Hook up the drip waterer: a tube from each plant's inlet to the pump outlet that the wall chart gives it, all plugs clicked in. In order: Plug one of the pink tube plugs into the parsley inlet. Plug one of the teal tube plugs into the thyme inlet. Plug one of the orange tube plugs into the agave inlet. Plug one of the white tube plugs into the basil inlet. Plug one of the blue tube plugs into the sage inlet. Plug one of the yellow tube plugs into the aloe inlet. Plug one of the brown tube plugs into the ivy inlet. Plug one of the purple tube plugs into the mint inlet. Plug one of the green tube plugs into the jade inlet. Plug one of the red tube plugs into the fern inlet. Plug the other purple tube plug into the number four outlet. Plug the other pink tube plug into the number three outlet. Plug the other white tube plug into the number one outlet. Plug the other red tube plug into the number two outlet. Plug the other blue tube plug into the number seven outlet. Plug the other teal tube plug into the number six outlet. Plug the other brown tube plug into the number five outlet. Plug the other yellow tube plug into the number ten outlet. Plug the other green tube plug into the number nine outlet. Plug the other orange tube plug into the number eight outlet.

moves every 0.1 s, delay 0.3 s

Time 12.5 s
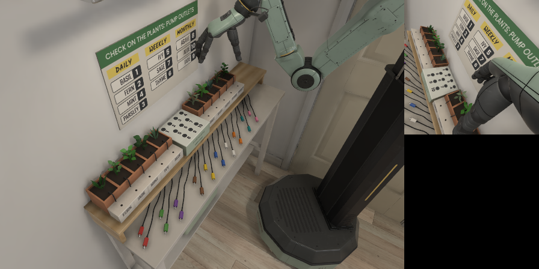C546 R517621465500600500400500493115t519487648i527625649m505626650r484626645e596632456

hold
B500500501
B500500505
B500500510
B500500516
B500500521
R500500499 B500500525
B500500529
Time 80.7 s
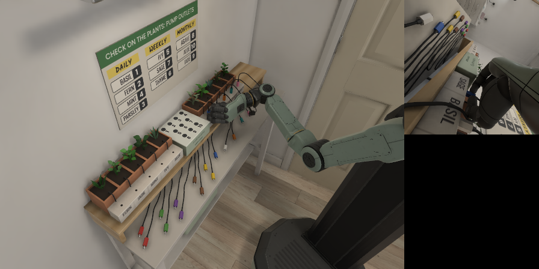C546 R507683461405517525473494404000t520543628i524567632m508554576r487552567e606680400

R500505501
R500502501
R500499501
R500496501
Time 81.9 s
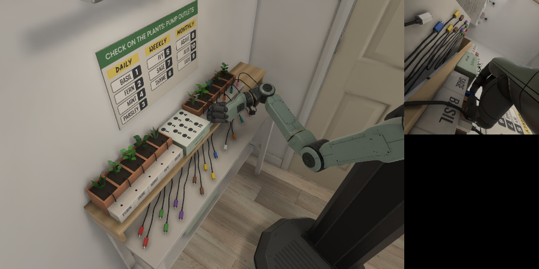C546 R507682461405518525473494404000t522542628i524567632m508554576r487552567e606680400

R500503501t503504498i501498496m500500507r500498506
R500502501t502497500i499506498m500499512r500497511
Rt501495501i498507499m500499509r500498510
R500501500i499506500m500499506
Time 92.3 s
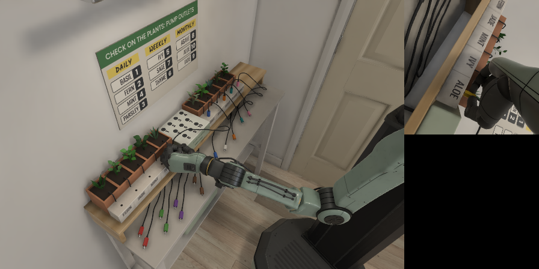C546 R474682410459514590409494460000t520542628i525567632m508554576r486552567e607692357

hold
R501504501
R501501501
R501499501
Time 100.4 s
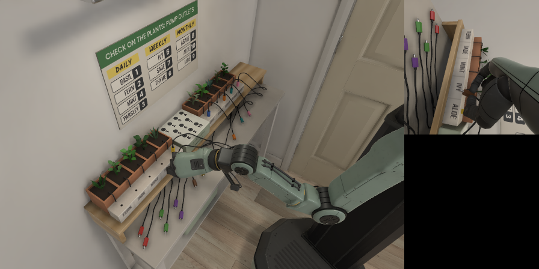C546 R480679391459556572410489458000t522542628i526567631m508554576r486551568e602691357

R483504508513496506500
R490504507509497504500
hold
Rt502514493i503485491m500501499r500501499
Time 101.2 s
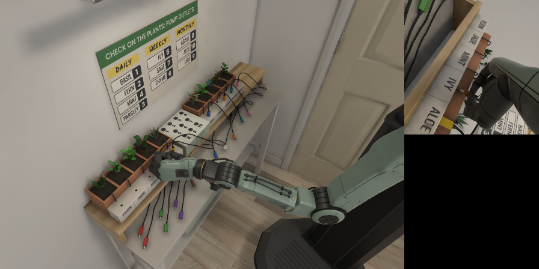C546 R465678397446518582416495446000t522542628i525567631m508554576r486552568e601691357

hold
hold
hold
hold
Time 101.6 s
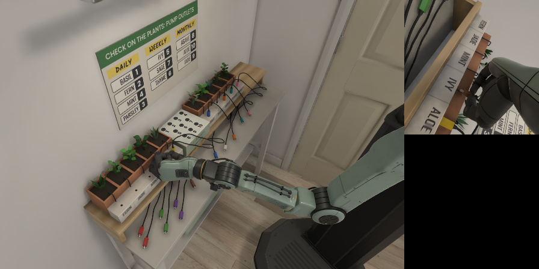C546 R465678397446518582416495446000t523542628i524567631m508555574r486552567e601691357

hold
hold
hold
hold
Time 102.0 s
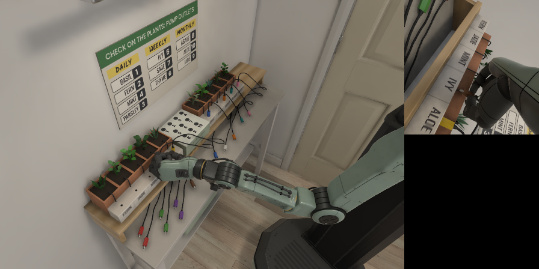C546 R465678397446519582416495446000t523542628i525567631m508555575r486551567e601691357

hold
R500501500499500500500
R500503500498500500500
R500505501
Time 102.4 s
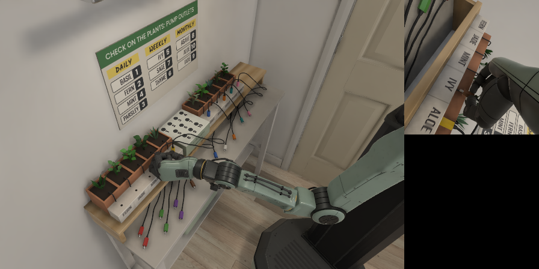C546 R465678397446519582416495446000t523542628i525567631m508555575r486551567e601691357

R500507500
R500507500
R500506500
R500506500t502510495i502489493
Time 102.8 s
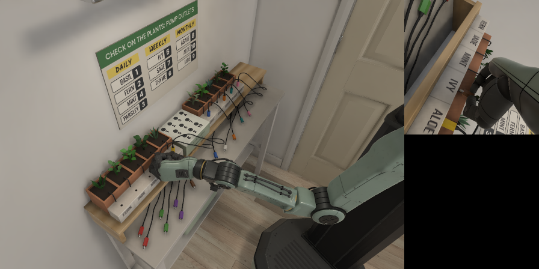C546 R465679397446520582416494446000t523542628i525567631m508555575r486551567e602691357

R500505500500500500500t502512494i502487492
Rt503514494i503485491
Rt503516493i503484490
Rt504517491i504482488
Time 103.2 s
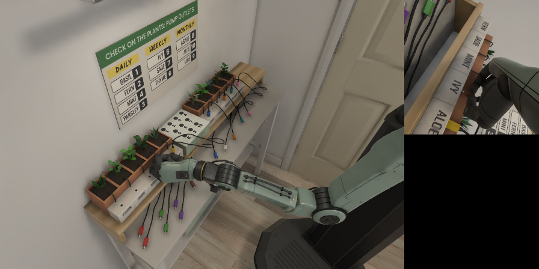C546 R465681397446520582416494446000t522542628i525567631m508555575r486551567e602691357

Rt504518491i504481488
R499504500500500499500i503481487
R498504500501500498500
R498504500501500496500
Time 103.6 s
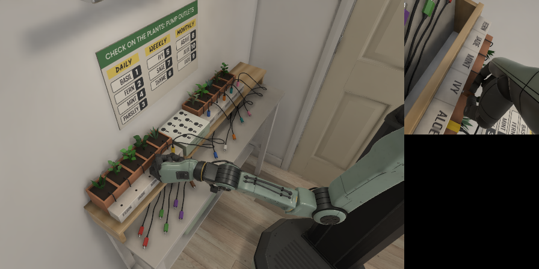C546 R465681397446519582416494446000t522542628i526567631m508555575r486551567e602691357

R498505500501500496500
R498507500501500497500
R499508500
R499509500
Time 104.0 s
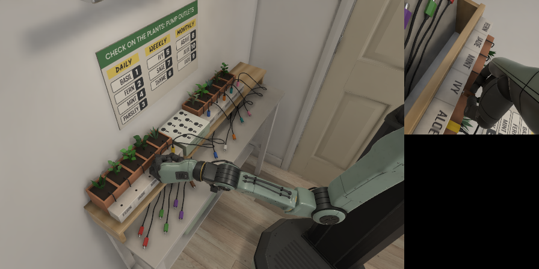C546 R464681397447520582416497446000t522542628i524567631m508555575r486551567e601691357

R499511500
R499511500
R500511501
hold
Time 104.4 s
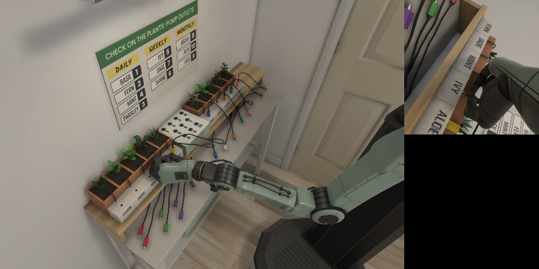C546 R464682396447520582416499446000t521542628i524567631m508555575r486551567e601691357

R499508501
hold
hold
R499505500
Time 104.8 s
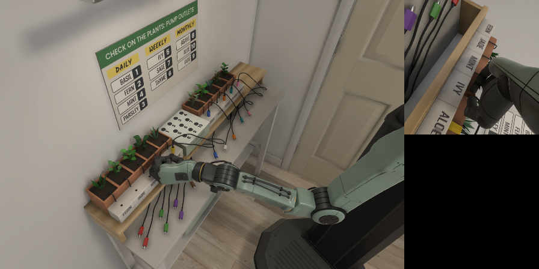C546 R464683396447520582416499446000t521542628i524567631m508555575r486551567e601691357

R499502500
R499499500
R499496500
hold
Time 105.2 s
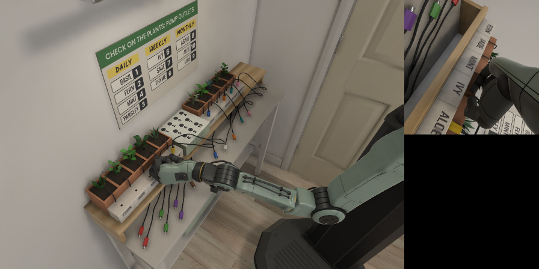C546 R464683396447521582416499446000t521542628i524567631m508555575r486551567e601691357

hold
hold
hold
hold
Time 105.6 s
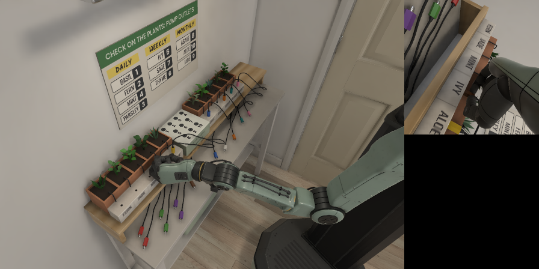C546 R464682396447521582416500446000t522542629i524567631m508555575r486551567e601691357

hold
hold
R499501500
R499504500
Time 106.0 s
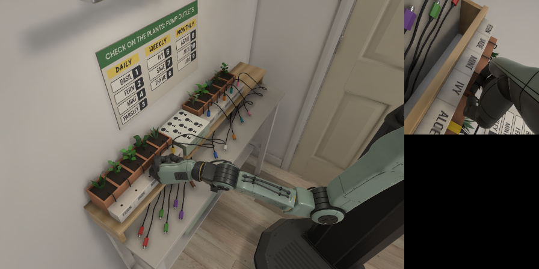C546 R464682396447521582416500446000t522542629i524567631m508555575r486551567e601691357

R500506500
R499508500t503514494i503486491
R499506500t501505498i501495497
R499503500t501500500i499500500
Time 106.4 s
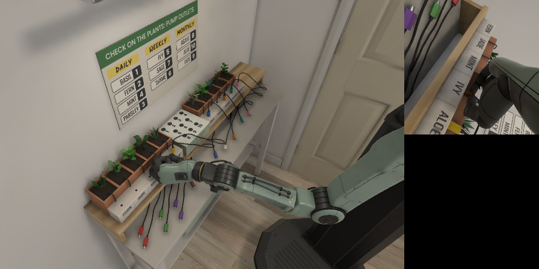C546 R464682396447520582416499446000t522542629i524567631m508555575r486551567e601691357

R499502501t501499500i500501500
R499501501t501499500i500501500
Rt501499500i500502500
R500500500t500497500i499503500
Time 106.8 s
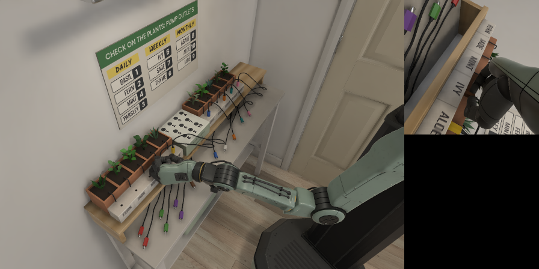C546 R464683396447521582416499446001t521541629i524568632m508555575r486551567e601691357

R502499498t500495500i499507499m500499504r500499504
R504498494t500498500i500503499m500499506r500498506
R506497490t500497500i499504499m500500507r500499506
R509496486498501499500t500495500i499505500m500500507r500499507
R510499484493502498500t500496500m500499506r500499506
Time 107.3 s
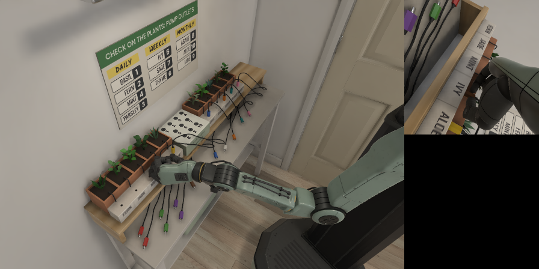C546 R464683396447521582416499446006t522538628i524572631m508554576r486551568e601691357

R511503483488504497500t501499500m500499505r500499505
R510507483484506496500t500501500m500499504
R510510483481507495500m500500502
R509511484479507494500m500500501r500500501
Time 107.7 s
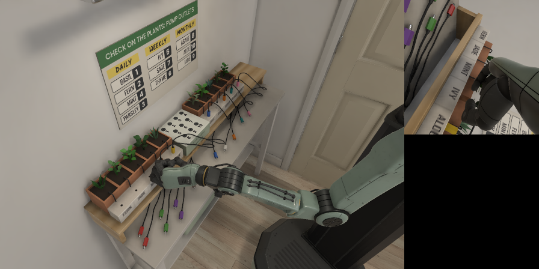C546 R468682390449526582415498447013t522533628i523578631m508553586r486549577e604692355

R509512485478507494500
R508513486478508494500
R508514486477508494500
R508515486477507494500
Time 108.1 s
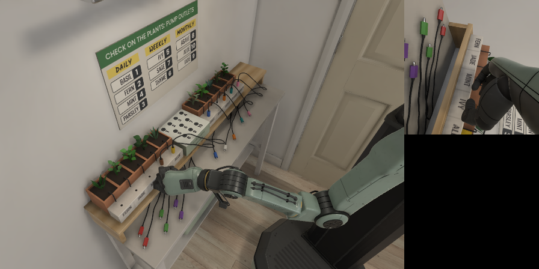C546 R473687383459551576410491457013t522534628i523579631m508552589r486548579e602691354

R508516486477507494500
R508517487477508494500
R508518489477508494500
R507519490477507494500
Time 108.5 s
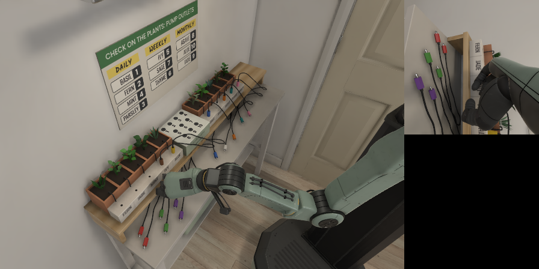C546 R478695375473577557405487472013t522534628i523579631m508552589r486548580e598690354

R505520492478507494500
R504521493478507494500
R504522495479507494500
R504522497480507495500
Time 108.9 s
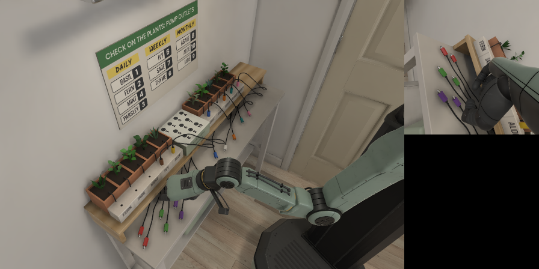C546 R482704369486595529401489488013t522534628i523579631m508552589r486548580e596689355

R502520499482506496500
R501514500487504497500
R501508500492503498500
R501504500
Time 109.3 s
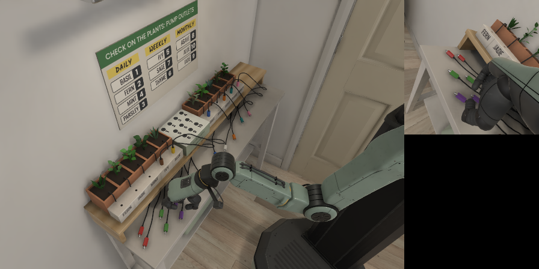C546 R484714365496600498400496501013t522534628i523579631m508552589r486548580e596689358

hold
hold
R499502500
R498504500
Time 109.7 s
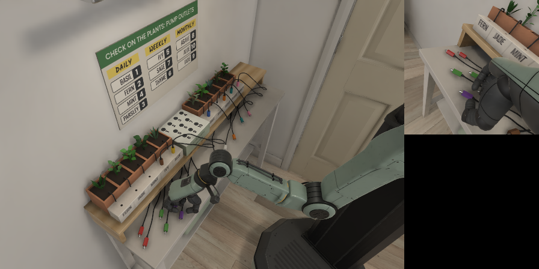C546 R484718364499599484400500507013t522534628i523579631m508552589r486548580e596689360

R497507500
R497508500t500501500i500498500
R498508500t501505500i501495500
R500506500t500504500
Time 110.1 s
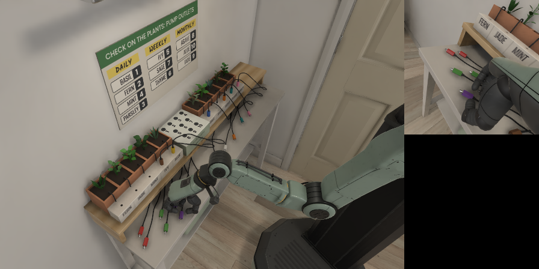C546 R484719364499599485400500506013t522534628i523579631m508552589r486548580e595689360

R500503500t500503500i501495500
R500501500i501495500
Rt500501500i500495500
Rt500502500i500495500
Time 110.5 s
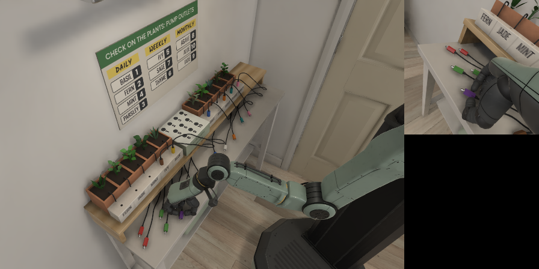C546 R483722365499599485400500506007t522538628i524575631m508552589r486548580e596689360

Rt500503500i500495500
Rt500502499i500497498
Rt501509495i502491494m500500497r500500497
R500500500t501512494i502489493m500500496r500500496
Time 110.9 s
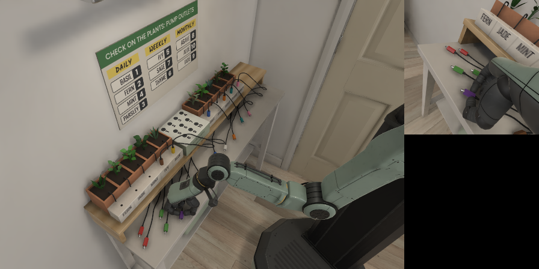C546 R483722365499599485400500506003t522539629i524569631m508552589r486548580e596689360

R500496500t501508496i501492496
R500490500502499500500t501509497i501492497m500500496r500500497
R500483499506498502500m500500496r500500497
R499477498511496503500t501510497i502490496r500501497
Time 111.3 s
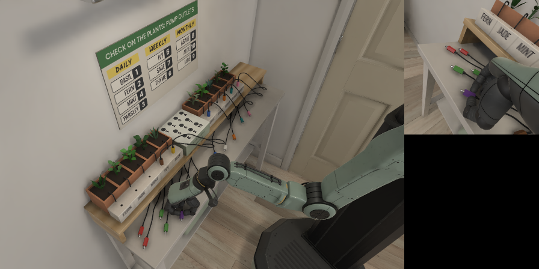C546 R483722364499599485400500506000t522541627i525567629m508552586r486549577e596689360

R498473498517495504500t501510496i502489494m500500498
R497470498521494506500t502511495i503488493m500501498r500501498
R496470499522493506500t502512495i503487493r500501498
R494470501523493506500
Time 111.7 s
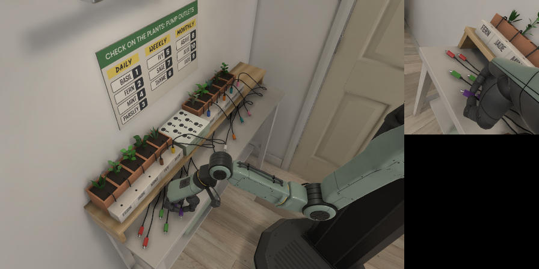C546 R483714365496600497400496502000t522542628i525567631m508552582r486549573e595689359

R491471502523493506500t502514493i500486492m500500499
R490473503523493506500m500500498r500500499
R488475504523493507500t502513494i500488493m500500497r500501498
R486475505524492507500t502509496i502491495m500500497r500501497
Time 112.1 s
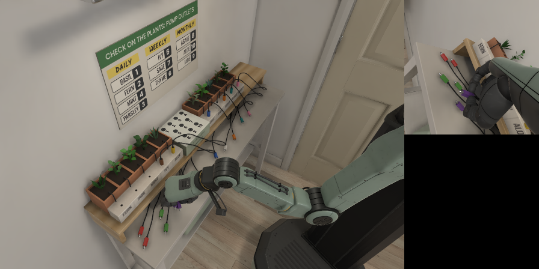C546 R480700366485594530401488489000t522541629i529566631m508553580r486550571e594689355

R485478507523493507500t501511495i501489494
R483480508523493507500t502513494i500488492m500501499
R482483510523493506500t502515493i502486491
R481485511522493506500t502516491i502484489
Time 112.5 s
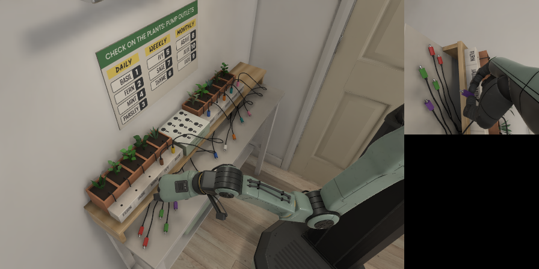C546 R474688370471576558405485473000t523542629i526567632m508553577r486551568e593688352

R481489512521493507500t502518490i502482488
R481492513521493507500t503519490
R482496515520494506500i503482487
R484500515517495505500
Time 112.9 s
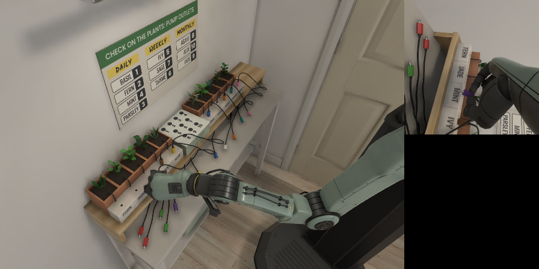C546 R465680375458549576410488458000t523542629i526567632m508554576r486551568e593688351

R489503512512496504500
R494503508508497503500
R498502504504498501500t503517491i504483489m500500499
Rt502513494i503487492r500501499
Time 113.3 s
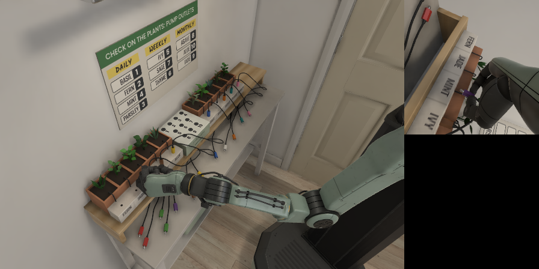C546 R457677381449523583414494448000t522542629i524567632m508554576r486551568e593688352

Rt502509496i502491494m500500498
Rm500500499
hold
Rm500500501
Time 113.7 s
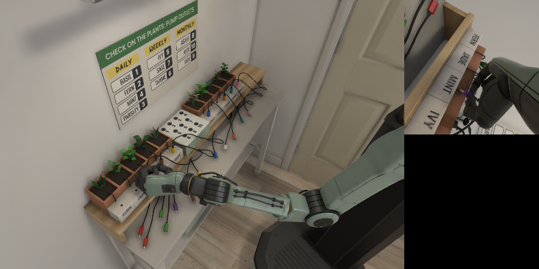C546 R456678383446518582416496446000t523542629i527567632m508554575r486552567e594689353

hold
hold
hold
hold
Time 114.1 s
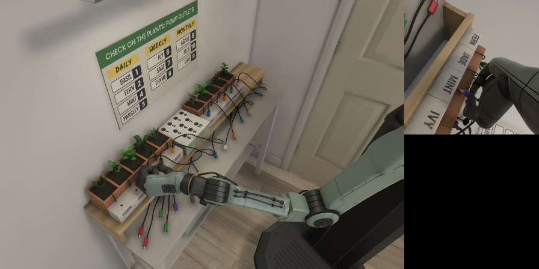C546 R456678383446518582416495446000t523542629i525567631m508554575r486552567e594689353

hold
hold
R500501500501500500500
R500502500502500500500
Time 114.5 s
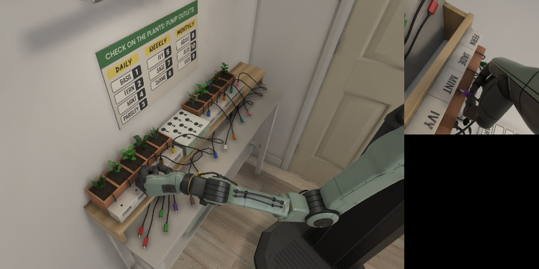C546 R456678383446519582416495446000t523542629i525567631m508554575r486552567e594689353

R500503500502500500500
R500504499502500499500
R500506499
R500507500
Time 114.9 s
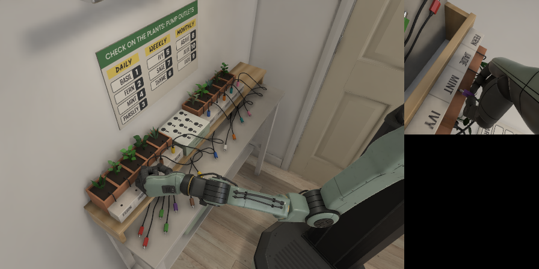C546 R456678383446517583416496446000t523542629i525567631m508554575r486552567e594689353

R500506500
R500506500t501510495i502490494
R500506500t502511494i503488493
Rt502513493i503486491
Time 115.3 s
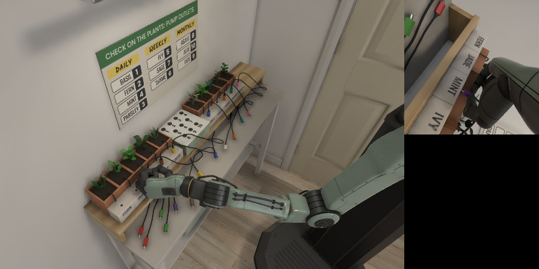C546 R455680383446516583416498446000t523542629i525567631m508554575r486552567e594689353

Rt503515492i502484490
R501504501t503517491i501483488
Rt504518490i502481487
hold
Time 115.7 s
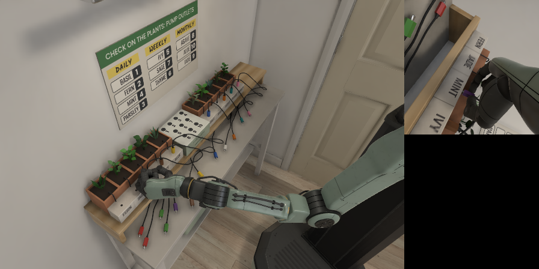C546 R455681382446516583416498446000t522542629i526567631m508554575r486552567e594689353

R501504501500500500500
R501504501499500501500
R501506501
R501508501500500500500
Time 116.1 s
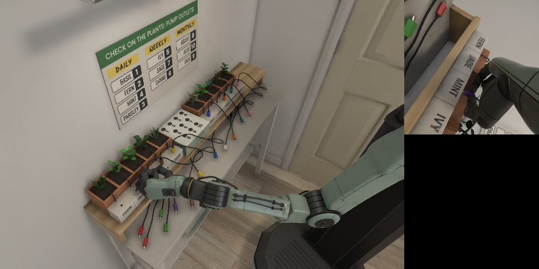C546 R455681382446516583416497446000t521542629i526567631m508554575r486552567e595689353

R500509501
R500510501
R500511501
R500512501
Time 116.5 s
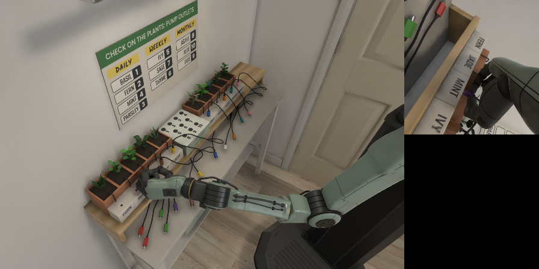C546 R456681382446515583416496446000t521542629i526567631m508554575r486552567e595689353

hold
hold
hold
R501505501
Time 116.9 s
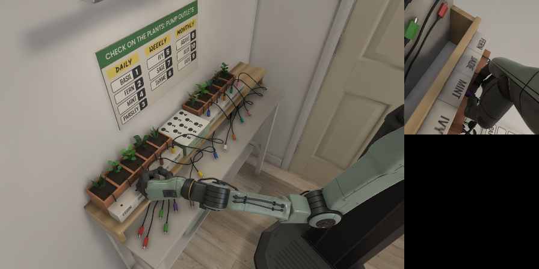C546 R455683382446515583416495446000t521542628i526567631m508554575r486552567e595689353

R501502501
R501499501
R501496501
hold
hold
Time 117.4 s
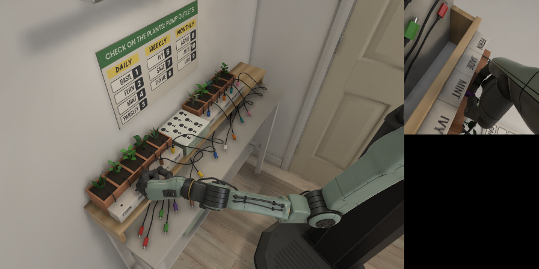C546 R455683382446516583416496446000t521542628i526567631m508554575r486552567e595689353

hold
Rt504518490
R501498500
R501502500
